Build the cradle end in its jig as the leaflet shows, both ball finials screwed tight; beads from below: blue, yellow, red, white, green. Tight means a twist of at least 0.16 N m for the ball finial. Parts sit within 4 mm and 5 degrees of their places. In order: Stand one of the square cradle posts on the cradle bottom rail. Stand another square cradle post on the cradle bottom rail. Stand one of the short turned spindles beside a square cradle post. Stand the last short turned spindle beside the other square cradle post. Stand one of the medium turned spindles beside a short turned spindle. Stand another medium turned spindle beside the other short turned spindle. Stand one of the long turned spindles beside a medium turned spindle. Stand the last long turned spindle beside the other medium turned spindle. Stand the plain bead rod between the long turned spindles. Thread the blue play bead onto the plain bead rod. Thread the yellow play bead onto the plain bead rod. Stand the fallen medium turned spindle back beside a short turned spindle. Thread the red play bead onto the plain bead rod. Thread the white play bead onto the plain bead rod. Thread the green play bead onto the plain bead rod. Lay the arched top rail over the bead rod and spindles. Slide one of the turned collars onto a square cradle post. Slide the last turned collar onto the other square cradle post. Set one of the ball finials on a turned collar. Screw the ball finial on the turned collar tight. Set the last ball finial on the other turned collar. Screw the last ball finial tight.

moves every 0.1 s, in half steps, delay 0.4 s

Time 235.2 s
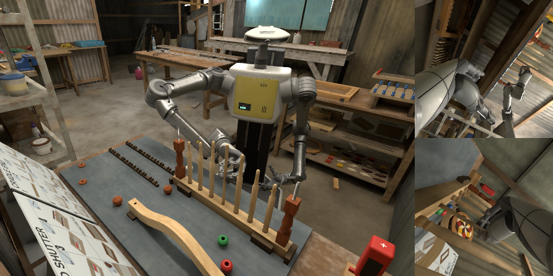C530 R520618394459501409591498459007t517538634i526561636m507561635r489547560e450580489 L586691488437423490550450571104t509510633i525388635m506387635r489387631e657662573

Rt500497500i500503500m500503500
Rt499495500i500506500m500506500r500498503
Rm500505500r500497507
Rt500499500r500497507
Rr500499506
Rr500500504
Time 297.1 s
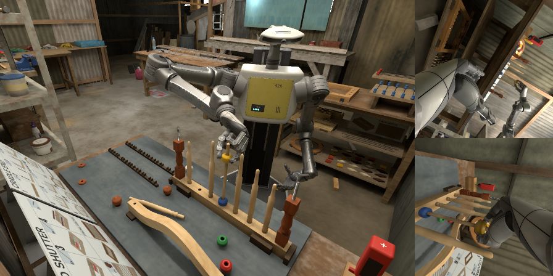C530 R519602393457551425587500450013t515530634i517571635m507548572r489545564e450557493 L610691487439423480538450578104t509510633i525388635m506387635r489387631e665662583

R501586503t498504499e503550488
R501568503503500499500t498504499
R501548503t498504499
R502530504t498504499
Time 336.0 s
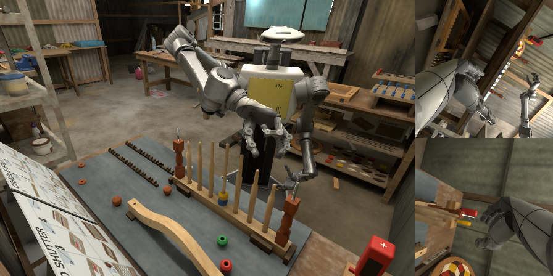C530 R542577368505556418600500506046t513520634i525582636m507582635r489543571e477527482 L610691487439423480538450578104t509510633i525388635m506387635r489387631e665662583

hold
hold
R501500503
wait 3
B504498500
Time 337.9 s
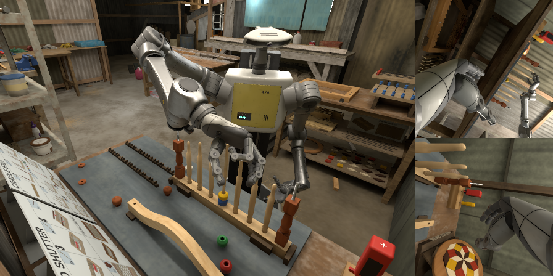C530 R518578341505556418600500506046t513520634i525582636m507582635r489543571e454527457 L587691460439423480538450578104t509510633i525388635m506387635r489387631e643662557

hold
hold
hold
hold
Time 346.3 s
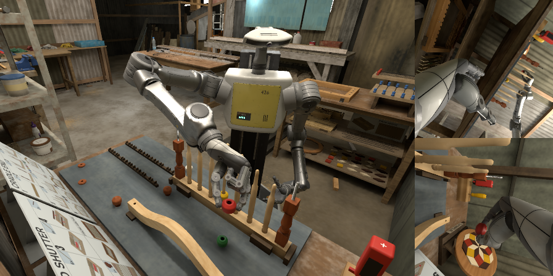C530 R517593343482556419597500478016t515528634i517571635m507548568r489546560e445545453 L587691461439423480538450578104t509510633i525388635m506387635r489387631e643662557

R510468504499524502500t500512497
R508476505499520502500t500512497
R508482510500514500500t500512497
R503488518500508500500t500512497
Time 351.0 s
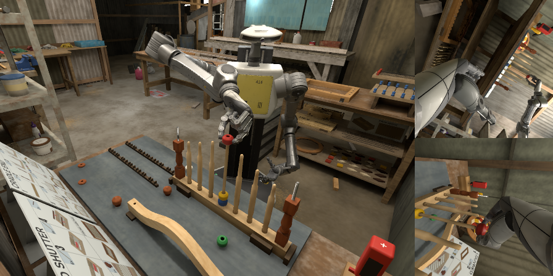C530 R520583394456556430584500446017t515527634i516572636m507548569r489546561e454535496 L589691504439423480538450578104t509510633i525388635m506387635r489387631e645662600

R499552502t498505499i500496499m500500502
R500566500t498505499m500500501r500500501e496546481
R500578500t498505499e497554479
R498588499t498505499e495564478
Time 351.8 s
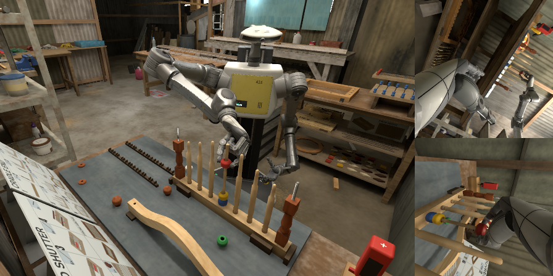C530 R520608393456556430584500446017t515527634i517572635m507548572r489545564e452552490 L589691504439423480538450578104t509510633i525388635m506387635r489387631e645662600

R499546502t498505499
R500526500t498505499
R502514501t499503499i501497499
Rt500501500i500499500
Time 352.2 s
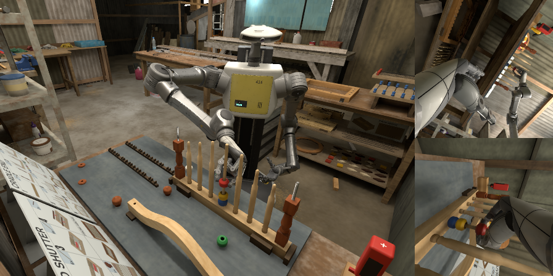C530 R519625393456556430584500446017t515527634i517572635m507547572r489545564e451565486 L589691504439423480538450578104t509510633i525388635m506387635r489387631e645662600

R501500503t500499500i500501500
hold
Rt500499500i500501500
Rt500499500i500501500
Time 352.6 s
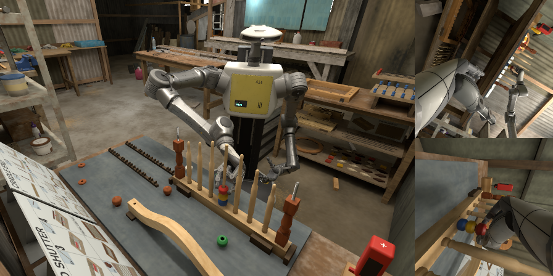C530 R519630393456556430584500446017t515527634i517572635m507548572r489545564e451569486 L589691504439423480538450578104t509510633i525388635m506387635r489387631e645662600

Rt500497500i500502500
Rt500498500i500504500m500500502r500499502
Rt500499500m500499505r500499504
Rm500499505r500499505
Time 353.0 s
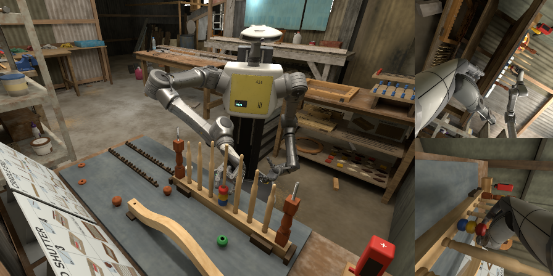C530 R519630393456556430584500446019t514526634i517574636m507548572r489545564e451569486 L589691504439423480538450578104t509510633i525388635m506387635r489387631e645662600

Rm500500504r500499504
Ri499500500m500500503r500500503
Rr500500502
hold
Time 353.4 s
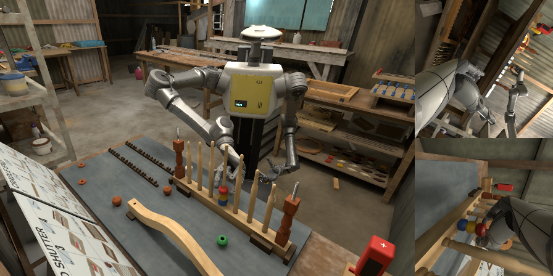C530 R519630393456556430584500446022t514524634i517578636m507547577r489544568e451569486 L589691504439423480538450578104t509510633i525388635m506387635r489387631e645662600

hold
R501498503
R501496506
R505494510
R509494515
R516490527
R523484538t499498500i500501500
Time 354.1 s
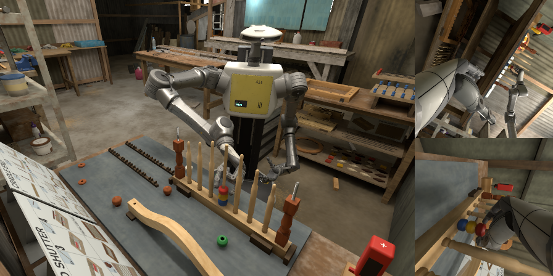C530 R520630393456556430584500446022t514524634i516578636m507546580r489544571e451569486 L589691504439423480538450578104t509510633i525388635m506387635r489387631e645662600

R524470548500506500500t499496500i500504500e511474497
R518454551499514502500e513456499
R506432546499524502500e520442498
R493414541500534500500e525428502
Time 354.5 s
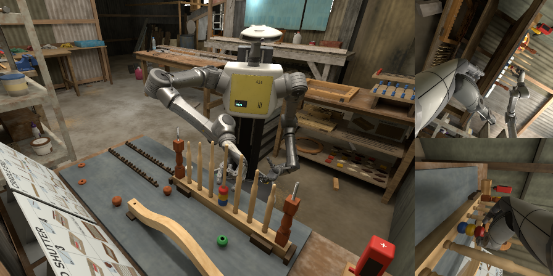C530 R523628399456556430584500446023t514524634i516578636m507546580r489544571e451568486 L589691504439423480538450578104t509510633i525388635m506387635r489387631e645662600

R487404539502538501500t500499500
R484400540502540501500
R483398539500540500500
R484398537499540502500e538424512
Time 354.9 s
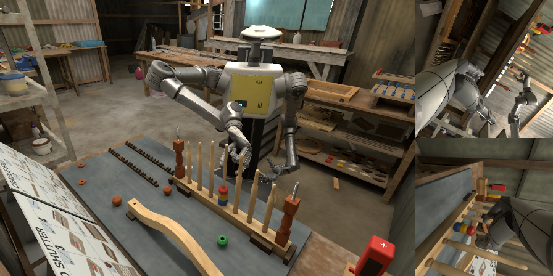C530 R524614409445556438574499433028t514520634i516582636m507547580r489544571e455556486 L589691504439423480538450578104t509510633i525388635m506387635r489387631e645662600

R485402535501540503500e541424514
R486408534502538501500e536436513
R489430526502528501500e526456511
R492454516499518502500e519472507
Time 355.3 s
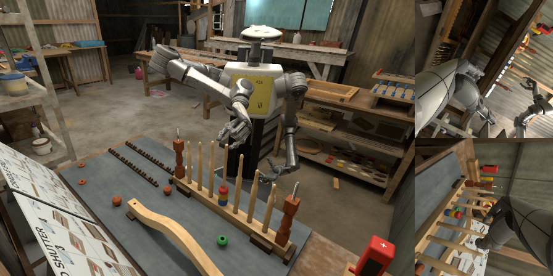C530 R519593418430556456552499415029t513519634i516582636m507547580r489544571e461540489 L589691504439423480538450578104t509510633i525388635m506387635r489387631e645662600

R495476508499510502500
hold
hold
hold
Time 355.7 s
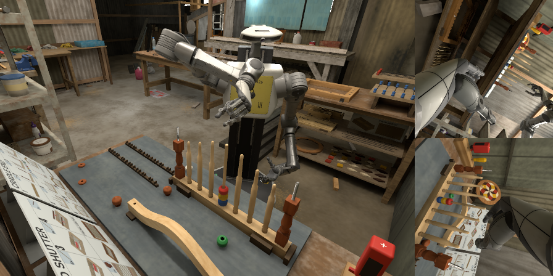C530 R517578424422556472534500406029t513519634i516582636m507547580r489544571e466530491 L589691504439423480538450578104t509510633i525388635m506387635r489387631e645662600

hold
hold
R499498502
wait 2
R498498503
hold
B500499500
B496493500
R499498502 B489482500
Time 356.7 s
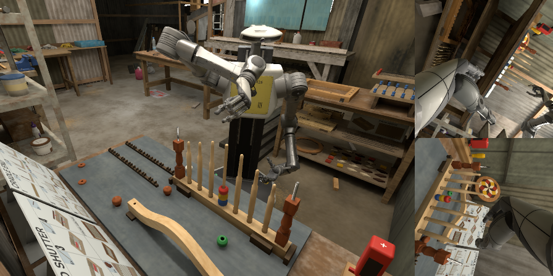C530 R516577424421555473532500405029t513519634i516582636m507547580r489544571e467529492 L589691504439423480538450578104t509510633i525388635m506387635r489387631e645662600

B481469500
B476459500
B472453500
B471451500
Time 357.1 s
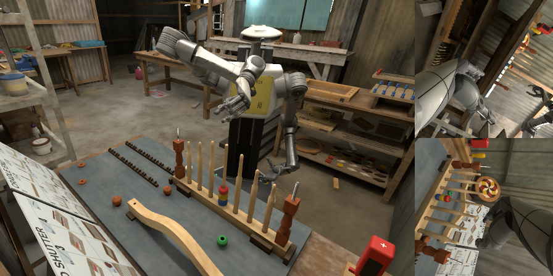C530 R515577425421555474532500405029t513519634i516582636m507547580r489544571e464529495 L588691505439423480538450578104t509510633i525388635m506387635r489387631e642662603

B473455500
B477461500
B483471500
B490483500
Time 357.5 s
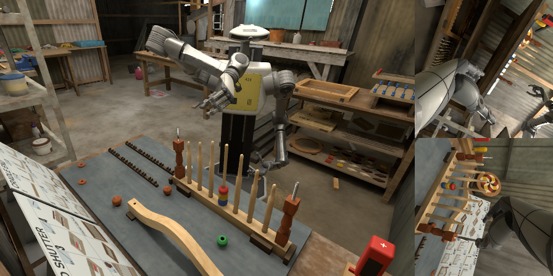C530 R498577440421555473532500405029t513519634i516582636m507547580r489544571e446529510 L572691520439423480538450578104t509510633i525388635m506387635r489387631e625662618

hold
hold
hold
hold
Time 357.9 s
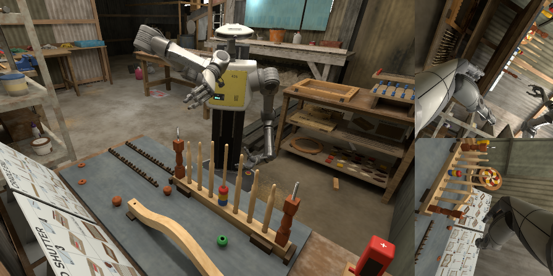C530 R484577452421556473532499405029t513519634i516582636m507547580r489544571e435529520 L558691532439423480538450578104t509510633i525388635m506387635r489387631e614662628

hold
hold
hold
hold
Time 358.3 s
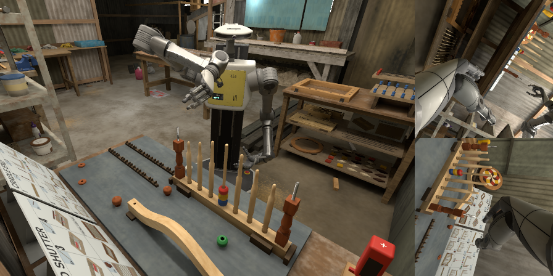C530 R485577452421555473532500405029t513519634i516582636m507547580r489544571e435529520 L558691532439423480538450578104t509510633i525388635m506387635r489387631e614662628

hold
hold
hold
hold
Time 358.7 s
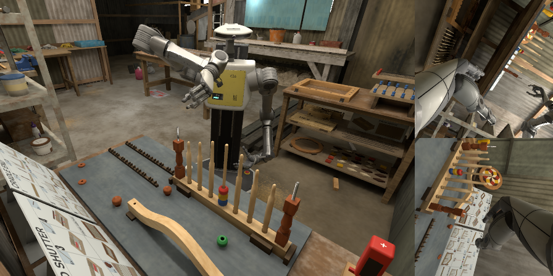C530 R485577452421555473532500405029t513519634i516582636m507547580r489544571e435529520 L558691532439423480538450578104t509510633i525388635m506387635r489387631e614662628

hold
R501514503
R501534503
R499562502
R500588500
R502602501e509554468
R501608503e510556469
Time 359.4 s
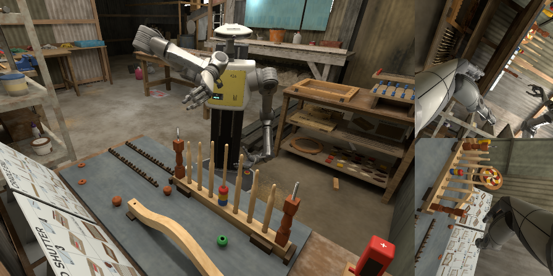C530 R485581452421555473532500405029t513519634i516582636m507547580r489544571e435531519 L558691532439423480538450578104t509510633i525388635m506387635r489387631e614662628

R502608504e509564468
R502608501e510566469
R500608500501500498500
R501608503
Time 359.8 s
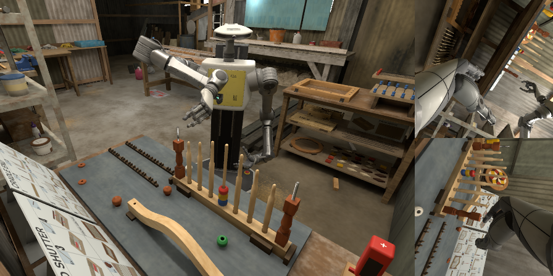C530 R485602452421555473532500405029t513519634i516582636m507547580r489544571e437542512 L558691532439423480538450578104t509510633i525388635m506387635r489387631e614662628

R501600503e514568478
R501588503e518558483
R501562503
R501538503
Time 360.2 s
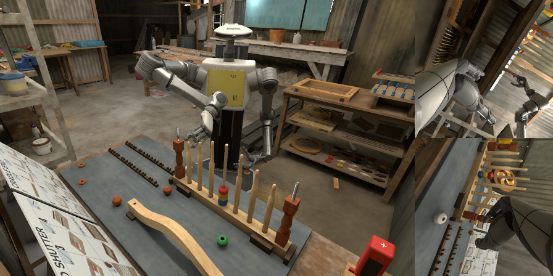C530 R486627452421556474532500405029t513519634i516582636m507547580r489544571e439558505 L558691532439423480538450578104t509510633i525388635m506387635r489387631e614662628

R499516502
hold
hold
hold
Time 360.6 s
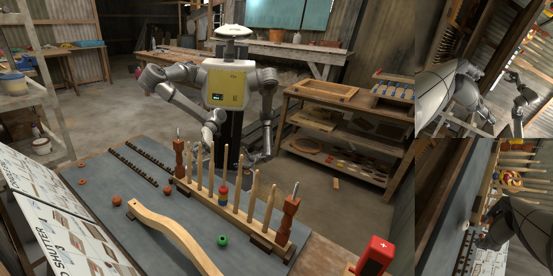C530 R486641452421556474532500405029t513519634i516582636m507547580r489544571e442568503 L558691532439423480538450578104t509510633i525388635m506387635r489387631e614662629

hold
R500504500
R500512500
R501522503
R501530503
R500532500
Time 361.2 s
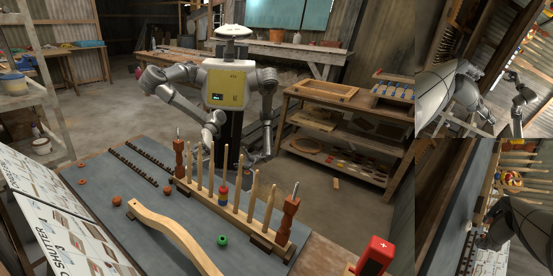C530 R486642452421556474532500405029t513519634i516582636m507547580r489544571e442569503 L558691532439423480538450578104t509510633i525388635m506387635r489387631e614662629

R500532500
R499524502e507516497
R499516502e504508498
R499508502e503506499
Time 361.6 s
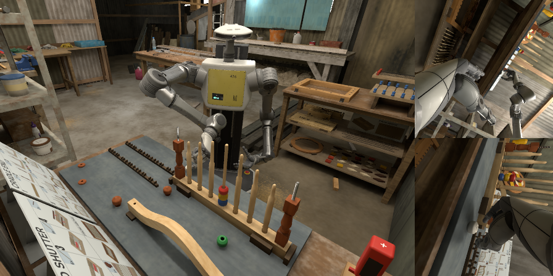C530 R486649452421556474532500405029t513519634i516582636m507547580r489544571e442574502 L558691532439423480538450578104t509510633i525388635m506387635r489387631e614662629

Re500502500
hold
Rt500501500i500497500
Rt501505500i500494500
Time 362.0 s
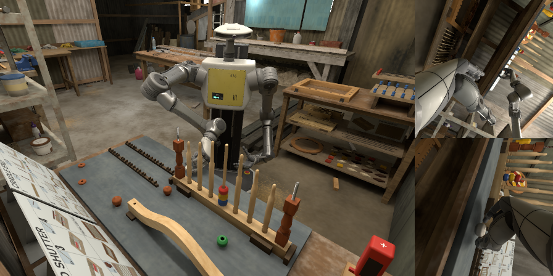C530 R486653452421556474532500405029t513519634i516582636m507547580r489544571e443577501 L558691532439423480538450578104t509510633i525388635m506387635r489387631e614662628

Ri500494500
Ri500494500
Rt500503500i500494500
Rt500503501i500494500
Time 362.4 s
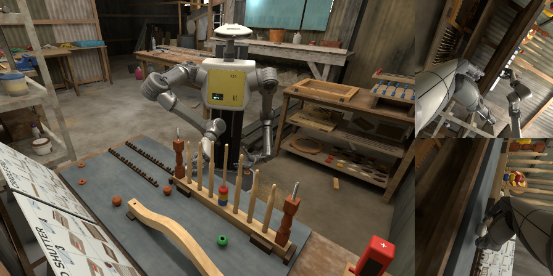C530 R486653452421556474532500405026t514521634i516579636m507547580r489544571e443576501 L558691532439423480538450578104t509510633i525388635m506387635r489387631e614662628

Rt500503501i500494500
Rt500501500i500498500
Rt500505498i501494498
Rt501511497i502490497m500500497r500500497
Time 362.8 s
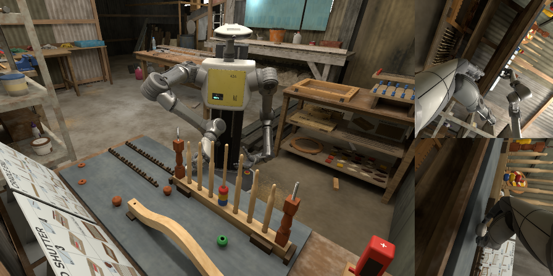C530 R486653452421556474532500405018t514525634i516572636m507547580r489544571e443576501 L558691532439423480538450578104t509510633i525388635m506387635r489387631e614662628

Rt501514497i502487496
R501492503t501514497m500500496r500500497
R501484503t501514497m500500497r500500497
R502470501t501514497m500500497r500500497
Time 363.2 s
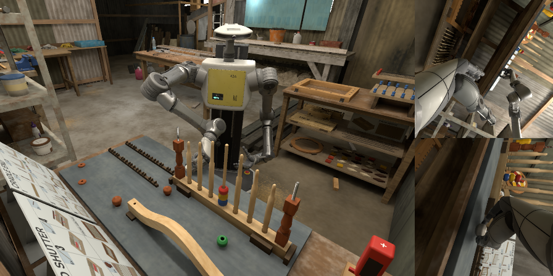C530 R486653452421556474532500405016t514526634i517570635m507547579r489544570e443576501 L558691532439423480538450578104t509510633i525388635m506387635r489387631e614662628

R504454498t501514497m500500497r500500497
R514436492500496500500t501514497m500500497r500501497e502456504
R526424485500492500500t501513497m500500497r500501497e510444504
R535412477500488500500t501513497m500500497r500501497e508440505
